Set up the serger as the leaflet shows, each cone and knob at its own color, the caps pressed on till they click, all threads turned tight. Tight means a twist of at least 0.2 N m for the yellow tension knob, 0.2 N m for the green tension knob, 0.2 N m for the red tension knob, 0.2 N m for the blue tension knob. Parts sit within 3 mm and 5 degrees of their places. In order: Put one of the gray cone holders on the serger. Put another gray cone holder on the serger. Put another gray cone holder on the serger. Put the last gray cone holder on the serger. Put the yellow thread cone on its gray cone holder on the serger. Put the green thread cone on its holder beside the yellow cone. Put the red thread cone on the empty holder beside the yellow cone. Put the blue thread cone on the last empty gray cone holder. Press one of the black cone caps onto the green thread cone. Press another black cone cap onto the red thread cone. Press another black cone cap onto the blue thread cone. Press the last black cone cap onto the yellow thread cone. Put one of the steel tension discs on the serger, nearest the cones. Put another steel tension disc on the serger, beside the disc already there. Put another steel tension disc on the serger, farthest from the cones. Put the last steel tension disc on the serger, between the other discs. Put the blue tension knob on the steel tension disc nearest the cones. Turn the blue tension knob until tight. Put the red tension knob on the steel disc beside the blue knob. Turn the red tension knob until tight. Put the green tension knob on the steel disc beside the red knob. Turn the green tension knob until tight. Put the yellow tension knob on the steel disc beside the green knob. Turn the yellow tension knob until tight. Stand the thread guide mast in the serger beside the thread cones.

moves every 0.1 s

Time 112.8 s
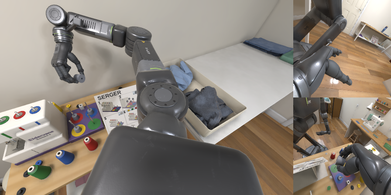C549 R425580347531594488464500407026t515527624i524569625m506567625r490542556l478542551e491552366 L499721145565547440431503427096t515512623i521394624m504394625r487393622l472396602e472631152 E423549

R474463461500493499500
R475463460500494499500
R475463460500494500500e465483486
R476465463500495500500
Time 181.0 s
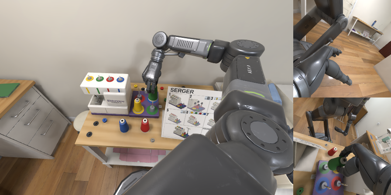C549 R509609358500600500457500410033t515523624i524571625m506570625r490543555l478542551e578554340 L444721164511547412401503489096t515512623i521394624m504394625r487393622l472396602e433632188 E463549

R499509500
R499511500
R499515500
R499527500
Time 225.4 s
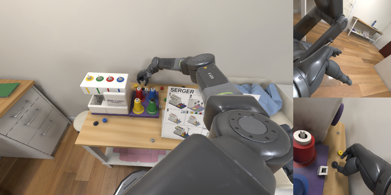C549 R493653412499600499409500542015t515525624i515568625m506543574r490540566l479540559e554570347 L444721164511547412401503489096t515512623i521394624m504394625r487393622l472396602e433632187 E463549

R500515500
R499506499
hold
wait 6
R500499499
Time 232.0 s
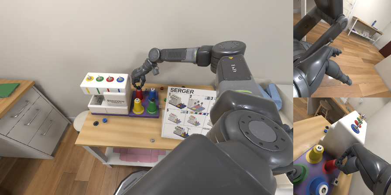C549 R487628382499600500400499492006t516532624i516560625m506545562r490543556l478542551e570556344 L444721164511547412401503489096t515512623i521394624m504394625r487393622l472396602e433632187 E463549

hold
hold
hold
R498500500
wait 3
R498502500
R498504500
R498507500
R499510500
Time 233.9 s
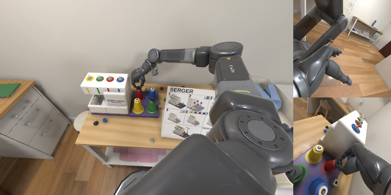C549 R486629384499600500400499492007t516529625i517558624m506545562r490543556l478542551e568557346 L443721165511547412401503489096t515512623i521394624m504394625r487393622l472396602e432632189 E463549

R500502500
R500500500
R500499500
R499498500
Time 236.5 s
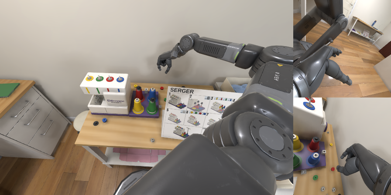C549 R527609398499600500423499564016t515525625i515568625m507543574r490540566l479539559e598552326 L443721164511547412401503489096t515512623i521394624m504394625r487393622l472396602e433632187 E463549

R534501514500522499500
R534502514500521500500
R533504514500521500500
R533505514500521500500
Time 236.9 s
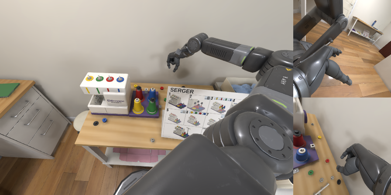C549 R541610404499600500445499584016t515525625i515568625m507543574r490540566l479539559e602553322 L443721164511547412401503489096t515512623i521394624m504394625r487393622l472396602e433632187 E463549

R533508513500521499500
R532510513500521499500
R532514513500522499500
R531517513500522500500
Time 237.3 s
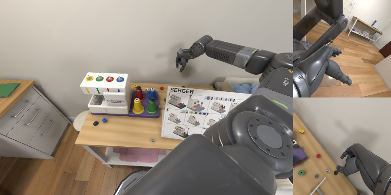C549 R555614409500600500472500596016t515525625i515568625m507543574r490540566l479539559e603554320 L443721164511547412401503489096t515512623i521394624m504394625r487393622l472396602e432632187 E463549

R529521512500521500500
R528525512500521499500
R525530511500522499500
R522534510500522499500
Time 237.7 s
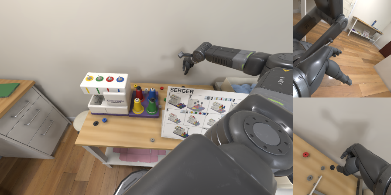C549 R566624413500600500501500600016t515525625i515568625m507543574r490540566l479539559e601554322 L443721164511547412401503489096t515512623i521394624m504394625r487393622l472396602e432632187 E463549

R518540508500521500500e486501516
R515545507500521500500e480501520 Le501500501
R511550505501522500500e475505523
R507552504501521499500e471513524
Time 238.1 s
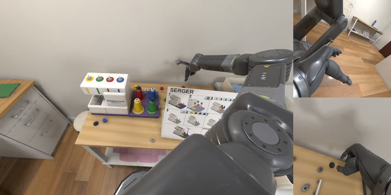C549 R573641416500600500530500596016t515525625i515568625m507543574r490540566l479539559e594555329 L443721164511547412401503489096t515512623i521394624m504394625r487393622l472396602e433632188 E463549

R503545501500515499500
R500532500500508500500
R499515500
hold
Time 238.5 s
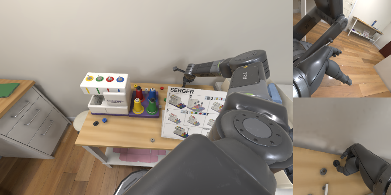C549 R574655416500600500543500590016t515525625i515568625m507543574r490540566l479539559e587560334 L443721164511547412401503489096t515512623i521394624m504394625r487393622l472396602e433632187 E463549

hold
hold
hold
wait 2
R500509501500501499500
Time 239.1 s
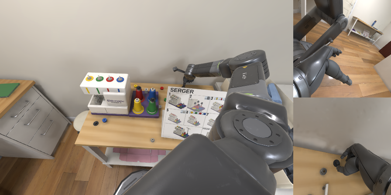C549 R574655416500600500543500590016t515525625i515568625m507543574r490540566l479539559e587560335 L443721164511547412401503489096t515512623i521394624m504394625r487393622l472396602e433632187 E463549

R500517502
R499518502
R499512501
R499505500
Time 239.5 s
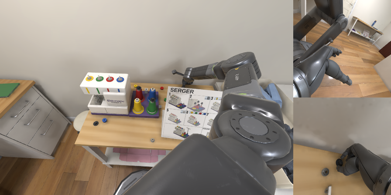C549 R574662417500600500543500590016t515525625i515568625m507543574r490540566l479539559e583563337 L443721164511547412401503489096t515512623i521394624m504394625r487393622l472396602e433632187 E463549

hold
hold
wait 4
Rt500506500i500495500
Ri501490500
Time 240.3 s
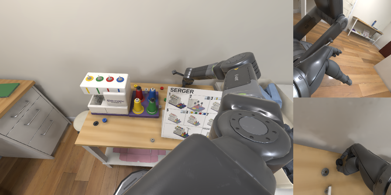C549 R575662417500600500543500590012t515528625i515566626m507543574r490540566l479539559e583564337 L443721164511547412401503489096t515512623i521394624m504394625r487393622l472396602e433632187 E463549

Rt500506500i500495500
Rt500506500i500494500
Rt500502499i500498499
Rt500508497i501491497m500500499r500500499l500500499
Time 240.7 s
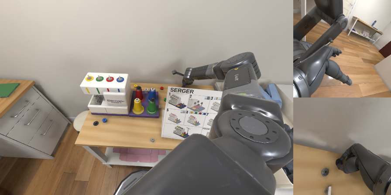C549 R575662417500600500543500590005t515532625i515561626m507543574r490540566l479539559e583563337 L443721164511547412401503489096t515512623i521394624m504394625r487393622l472396602e433632187 E463549

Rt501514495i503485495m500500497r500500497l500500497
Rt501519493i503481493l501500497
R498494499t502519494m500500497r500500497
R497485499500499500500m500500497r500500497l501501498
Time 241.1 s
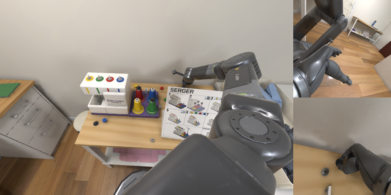C549 R574661417500600500543500590005t515532624i515560626m507544571r490540562l479539556e583563337 L443721164511547412401503489096t515512623i521394624m504394625r487393622l472396602e433632187 E463549

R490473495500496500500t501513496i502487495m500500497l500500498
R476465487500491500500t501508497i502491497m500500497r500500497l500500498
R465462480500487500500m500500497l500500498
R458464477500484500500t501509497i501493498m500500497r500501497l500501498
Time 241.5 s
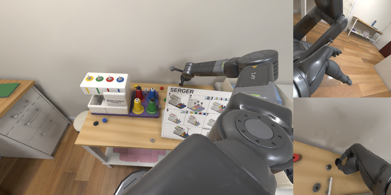C549 R565648411500600501531499595003t515533624i516558625m507544567r490540559l479540553e591558332 L443721164511547412401503489096t515512623i521394624m504394625r487393622l472396602e433632187 E463549

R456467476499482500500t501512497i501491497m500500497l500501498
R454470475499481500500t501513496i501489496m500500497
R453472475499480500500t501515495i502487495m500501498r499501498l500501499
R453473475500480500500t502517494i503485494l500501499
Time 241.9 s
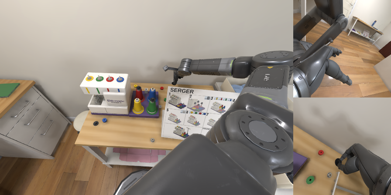C549 R547636402501600500506500600002t515534624i516558625m507544563r490541557l478541552e597555327 L443721164511547412401503489096t515512623i521394624m504394625r487393622l472396602e433632187 E463549

R453474474500480501500i503484494m500501499r500501499
R452474474500480501500t501513496i502487496r500502499l500501499
R453476474499481500500t501511496i501489496
R452476474499481500500t502514496i502487495e495495506
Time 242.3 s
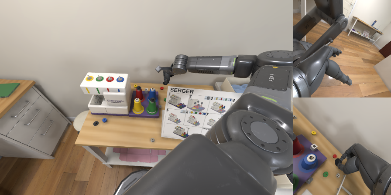C549 R529626392500600501479500598002t515534624i516557625m507545563r490543556l478542551e598555326 L443721164511547412401503489096t515512623i521394624m504394625r487393622l472396602e433632187 E463549

R450479473499482500500t501508498i501493497e490493509 Le500500500
R449483472500484500500t501506498i501495498
R458494477500488500500
R472505485499492500500
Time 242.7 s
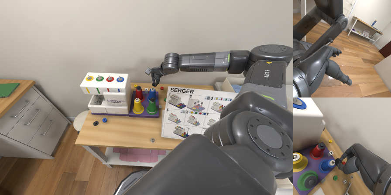C549 R512621382500600501460499592003t515534624i516558625m507545563r490543556l478542551e593553330 L444721164511547412401503489096t515512623i521394624m504394625r487393622l472396602e433632187 E463549

R487511493499496500500t501507498i501493498
R495508498i501494498
hold
hold
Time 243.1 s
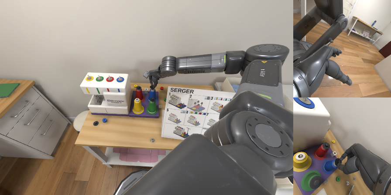C549 R510624381500600500458500591003t515534624i516558625m507545563r490543556l478542551e591553332 L444721164511547412401503489096t515512623i521394624m504394625r487393622l472396602e433632187 E463549

R499499500
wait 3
R499499501501500498500
R499499501502500497500
R499499501503500496500
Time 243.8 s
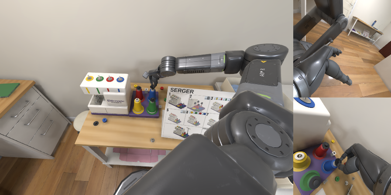C549 R510624381502600502458499591003t515534624i516558625m507545563r490543556l478542551e591553332 L444721164511547412401503489096t515512623i521394624m504394625r487393622l472396602e433632187 E463549

R500500501503500496500
R500500501503500496500
R500500501503500496500
hold
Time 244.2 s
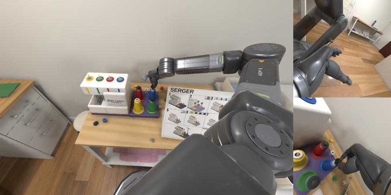C549 R511624381508600506458498591003t515534624i516558625m507545563r490543556l478542551e590553333 L444721164511547412401503489096t515512623i521394624m504394625r487393622l472396602e433632187 E463549

hold
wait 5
R498501500501500499500
R498503500501500498500
R498505499
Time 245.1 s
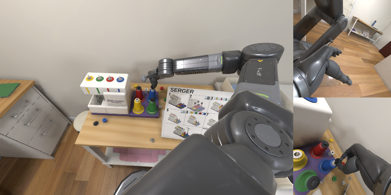C549 R511625381509599507458497591003t515534624i516558625m507545563r490543556l478542551e589553334 L444721164511547412401503489096t515512623i521394624m504394625r487393622l472396602e433632187 E463549

R498506500
R499506500
R499506500
hold
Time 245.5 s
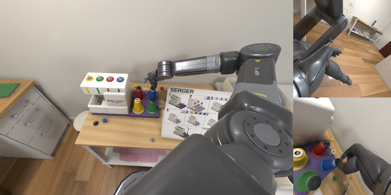C549 R511627381510599507458498591003t515534624i516558625m507545563r490543556l478542551e588553334 L444721164511547412401503489096t515512623i521394624m504394625r487393622l472396602e433632187 E463549

hold
hold
Rt500505499i500495499
R499500500t500502500i500498500
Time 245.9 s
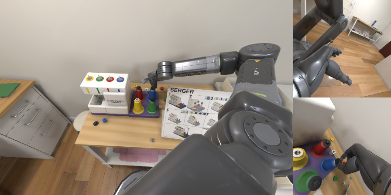C549 R511627381510599507458498591003t515534624i516559625m507545563r490543556l478542551e588554334 L444721164511547412401503489096t515512623i521394624m504394625r487393622l472396602e433632187 E463549

R498500499t500499500i500501500
R497500498t500499500
Rt500498500i500502500
Ri500502500
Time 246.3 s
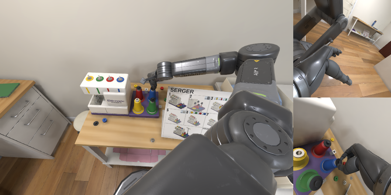C549 R510628381509599507458498591006t515532624i516561625m507545563r490543556l478542551e588554335 L444721164511547412401503489096t515512623i521394624m504394625r487393622l472396602e433632187 E463549

hold
Rt500499500i500502500m500500502r500499502l500499501
Rt500498500i499502500m500497504r500496504l501497503
Ri499502500m499500505r500499505l500499504
Rm499498505r500499503l501499506
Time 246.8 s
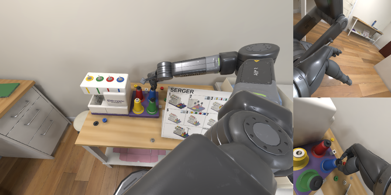C549 R510628381510599507458498591009t515530624i515563625m507543566r490540559l478540553e588554335 L444721164511547412401503489096t515512623i521394624m504394625r487393622l472396602e433632187 E463549

Rt500504500i500496500m499500508r500500507l501499506
hold
Rm500501504
Rt500503500i500497500
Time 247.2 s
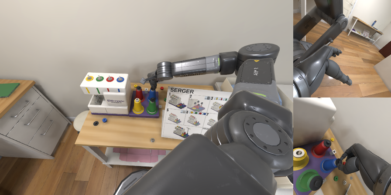C549 R510628381510599507458498591004t515533624i515560625m506543574r490540566l479539559e588554335 L444721164511547412401503489096t515512623i521394624m504394625r487393622l472396602e433632187 E463549

Rt501505499i501494498r500500499
Rt501511497i502488496m500500497r500500497l500500498
Rt502517494i503483493l501500497
Rm500500497r500500497
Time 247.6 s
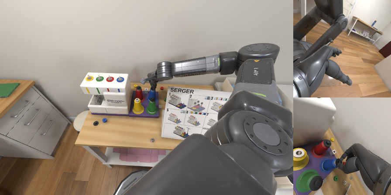C549 R510628381510599507458498591001t515535624i516558625m506543572r490540563l479539557e588554335 L444721164511547412401503489096t515512623i521394624m504394625r487393622l472396602e433632187 E463549

Rt502517494i503484494m500500497r500500497l501501497
Rm500500497r500500497
Rm500500497r500500497l500500498
Rm500500497r500500497l500500498
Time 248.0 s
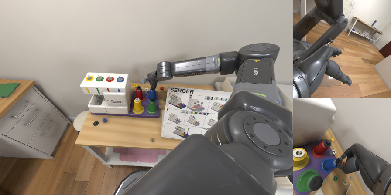C549 R510628381510599507458498591001t515535624i517558625m506544568r490540560l479539554e588554335 L444721164511547412401503489096t515512623i521394624m504394625r487393622l472396602e433632187 E463549

hold
R498500500m500500497r500501498l500501498
R498502500
R499504500m500500497r500501498
R499506500
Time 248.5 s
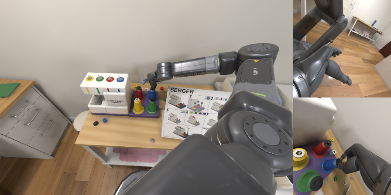C549 R510628381509599507458497591001t515535624i517558625m506544564r490541557l479540552e587554335 L444721165511547412401503489096t515512623i521394624m504394625r487393622l472396602e433632188 E463549

R499509500m500501498r499501499l500501499
R499512500
R500513500
R500514500i502484493r500502499
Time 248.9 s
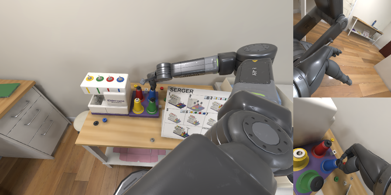C549 R509628382509599508458496591001t513535624i516558625m506545563r490542556l478541551e587554336 L443721165511547412401503489096t515512623i521394624m504394625r487393622l472396602e433632189 E463549

R500515500
hold
R501514501
R501509501
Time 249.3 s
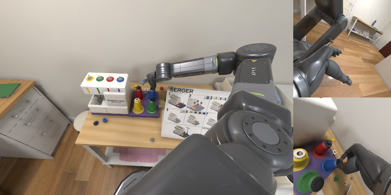C549 R509629382509599508458497591001t513534623i516557624m506545563r490543556l478541551e586554337 L443721166511547412401503489096t515512623i521394624m504394625r487393622l472396602e433632189 E463549

R501504500
R501501500
R501498500
R500498500
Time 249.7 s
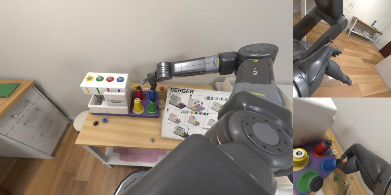C549 R510628381510599507458498591002t514534624i516557624m506545563r490543556l478541551e587554335 L444721164511547412401503489096t515512623i521394624m504394625r487393622l472396602e433632187 E463549

R499498499
R499498499
R499498500t502517494i503484494
R499498500
